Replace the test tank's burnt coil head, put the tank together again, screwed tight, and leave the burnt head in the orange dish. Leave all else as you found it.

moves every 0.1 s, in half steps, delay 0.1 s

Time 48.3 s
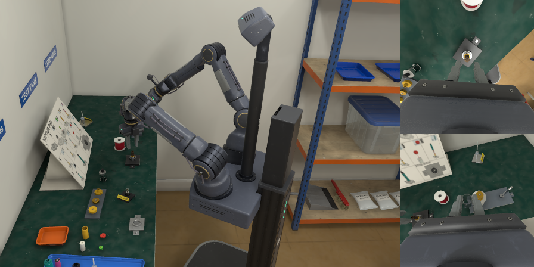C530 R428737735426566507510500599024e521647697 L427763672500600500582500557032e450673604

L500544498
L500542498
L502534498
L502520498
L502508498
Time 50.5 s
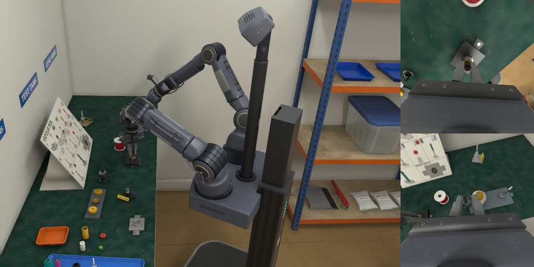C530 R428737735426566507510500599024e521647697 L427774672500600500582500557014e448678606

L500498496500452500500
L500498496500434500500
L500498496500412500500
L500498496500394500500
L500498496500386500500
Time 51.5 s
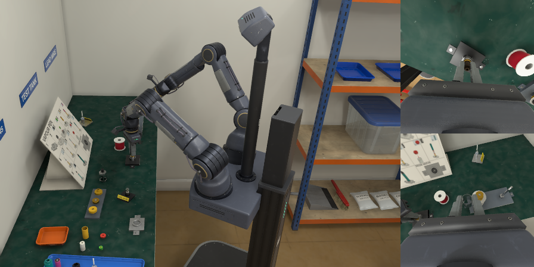C530 R428737735426566507510500599024e521647697 L427773672500600500441500581014e455672612

L500498496500382500500
L500498496500384500500
L500498496500384500500
L500498496498380500500e533494531
L500498496498382500500
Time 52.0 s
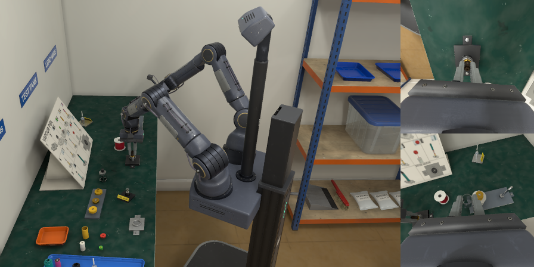C530 R428737735426566507510500599024e521647697 L427773672500600500400500492014e461669618

L500498496500380500500
L500498496500384500500
L500498496500382500500
L500498496500382500500
L500498496500382500500
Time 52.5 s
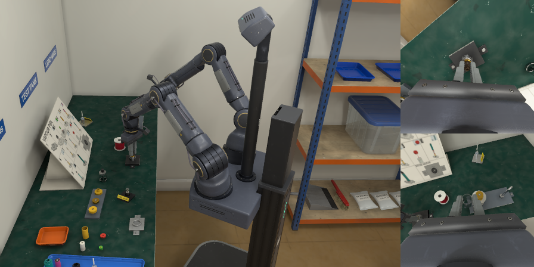C530 R428737735426566507510500599024e521647697 L427773672500600500456500410014e468668624

L500498496500382500500
L500498496500384500500
L500498496500382500500
L500498496498384500500
L500498496498382500500
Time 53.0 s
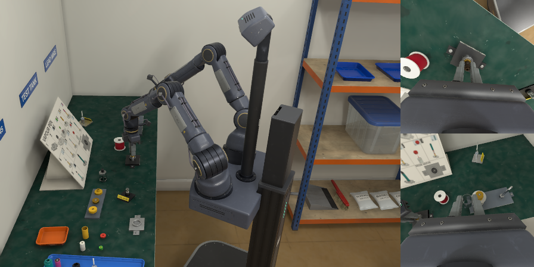C530 R428737735426566507510500599024e521647697 L427773672500600500555500417014e475668630

L500498494500384502500
L500498494500384502500
L500498494500384500500
L500498494500384500500
L500498494498386500500
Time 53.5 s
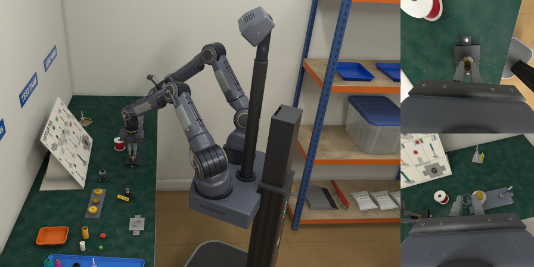C530 R428738735426566507510500599024e521647697 L427773672500600501600500504014e482671636

L500498494498402500500e525522523
L500498494498422500511
L500498494500456500500
L500498494500482500500
hold
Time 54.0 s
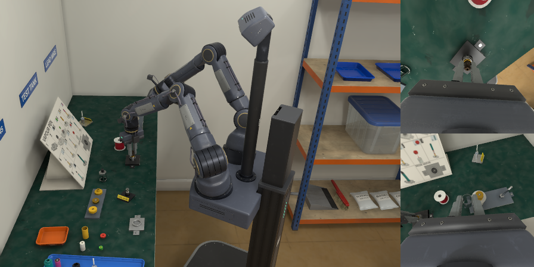C530 R428737735426566507510500599024e521647697 L427773672500600501576500565023e487674641

hold
hold
hold
L502500498500530500500
L502500498500562500500
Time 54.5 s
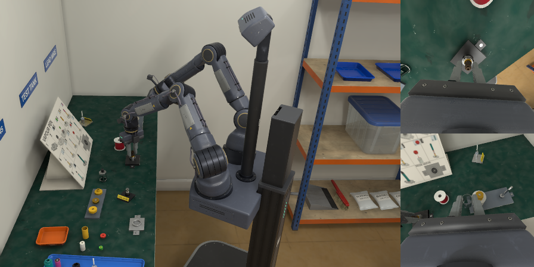C530 R428737735426566507510500599024e521647697 L427773672500600500576500564025e487674641

L502498498500590500500
L500496498500602500500
L500498498500608500500
L500498498500610500500
L502500498500610500500
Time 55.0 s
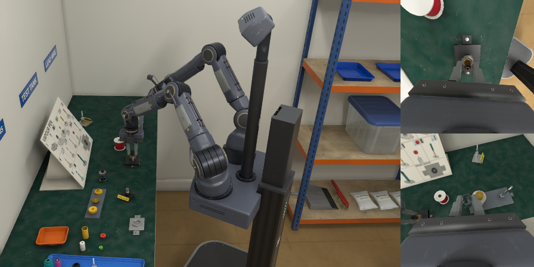C530 R428737735426566507510500599024e521647697 L427773672500600500599500486025e482671637

L502498498500610500500
L502498498500612500500
L500498498502612500500
L500498498500612500500
L502498498500612500500
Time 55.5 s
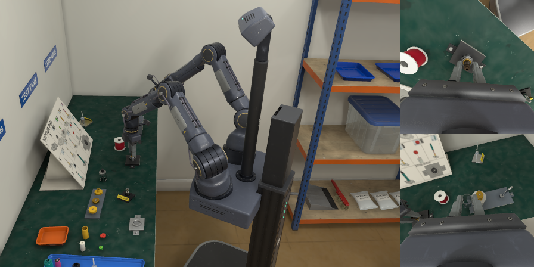C530 R428737735426566507510500599024e521647697 L427773672500600500544500410025e476668631

L502498498500612500500e476500483
L502500496500612498500
L502498498500610500500
L500498498500610500500
L500498498500612500500
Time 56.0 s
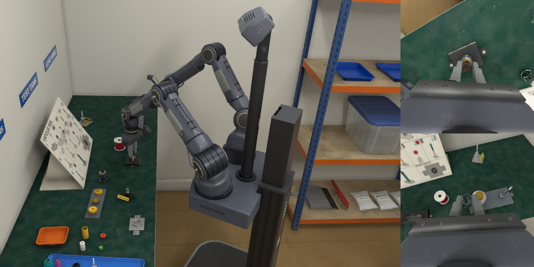C530 R428737735426566507510500599024e521647697 L427773672500600500450500414025e469667625

L500498498500612500500
L502498498500610500500
L502498498500612500500
L502498498500612500500
L500498498500610500500
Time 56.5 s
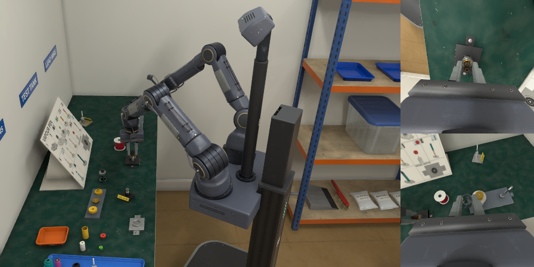C530 R428737735426566507510500599024e521647697 L427773672500600500400500495025e463668619

L502500498500610500500
L502500498500610500500
L502500498500612500500
L502498498500612500500
L502498498500612500500
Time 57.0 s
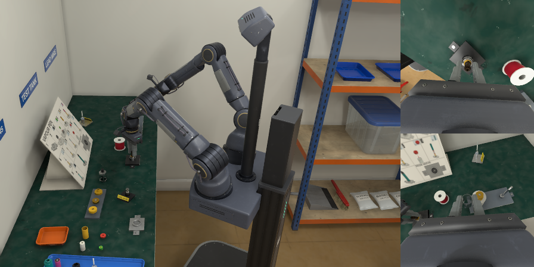C530 R428737735426566507510500599024e521647697 L427773672500600500440500580025e456671613

L502498498500610500500
L502500498500612500500
L500498498500612500500
L500498498500610500500
L500498498500608500500
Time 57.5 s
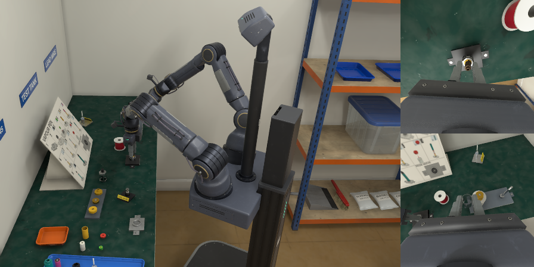C530 R428737735426566507510500599024e521647697 L427773672500600499533501594025e451675609

L502500500500594500500
L502500500500572500500
L502498498500542500500
hold
L502498498
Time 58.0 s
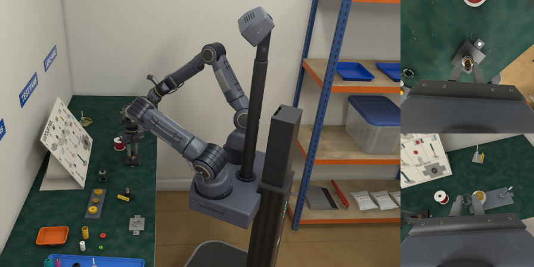C530 R428737735426566507510500599024e521647697 L427773672500600499582501557025e448678606

L502500498502498500475
hold
L500498500500500500500
hold
hold
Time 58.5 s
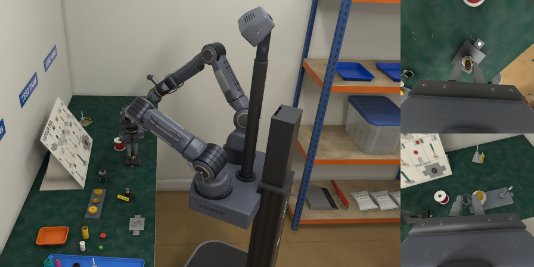C530 R428737735426566507510500599024e521647697 L427773672500600500582500557017e448678606

L500498496
L500498496500494500500
L500498496500470500500
L500498496500440500500
L500498496500414500500
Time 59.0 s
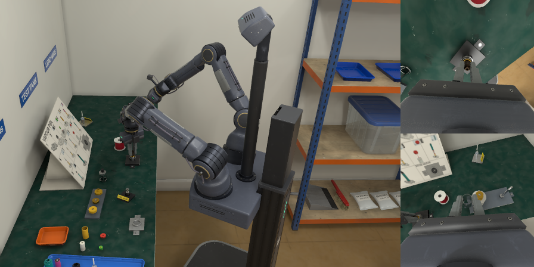C530 R428737735426566507510500599024e521647697 L427773672500600500574500567014e448678606

L500498496500396500500
L500498496500390500500
L500498496500390500500
L500498496500386500500
L500498496500388500500
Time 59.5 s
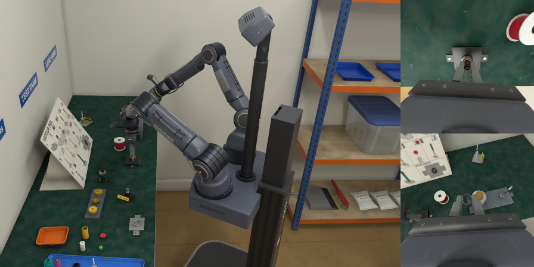C530 R428737735426566507510500599024e521647697 L427773672500600500493500600014e452674610

L500498496498386500500
L500498496498388500500
L500498494500388502500
L500498494500390502500
L500498494498386500500
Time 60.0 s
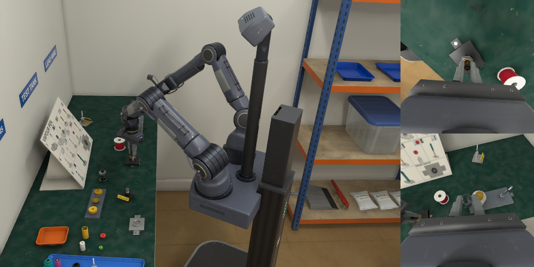C530 R428737735426566507510500599024e521647697 L427773672500600501413499549014e457670614

L500498494498388500500e529494529
L500498494500386500500
L500498494500386500500
L500498494498388500500
L502498494498388500500
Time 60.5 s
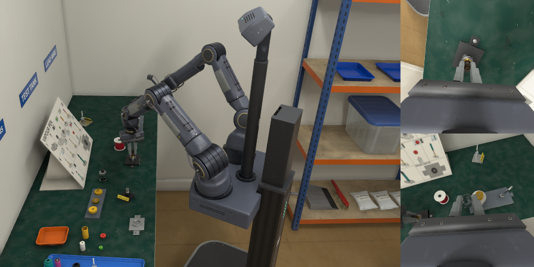C530 R428737735426566507510500599024e521647697 L427773672500600500411500455014e464668620

L502498494500386500500
L502498494500388500500
L502498494500388500500
L502498494500388500500
L502498496500388500500
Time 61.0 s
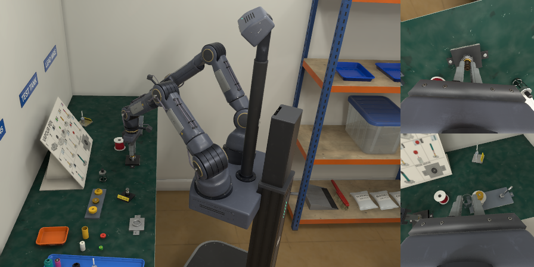C530 R428738735426566507510500599024e521647697 L427773672499600500488500401014e471667626

L502498496500388500500
L502498496500388500500
L502498496500388500500
L502498496500388500500
L502498496500390500500
